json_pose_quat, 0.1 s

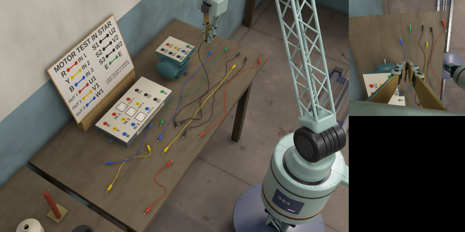R -319 -682 1000, 6 -1 -100, 18 98 1, 10. Base. Camera 1029 17 2281, -51 -35 -78, -55 83 -1
{"arm": {"position": [-0.319, -0.682, 1.000], "rotation": [0.028, 0.093, 0.995, 0.000], "gripper": 0.010}, "base": [0.000, 0.000, 0.000]}

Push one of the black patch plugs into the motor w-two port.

{"arm": {"position": [-0.283, -0.705, 1.018], "rotation": [0.164, 0.013, 0.986, 0.004], "gripper": 0.000}}
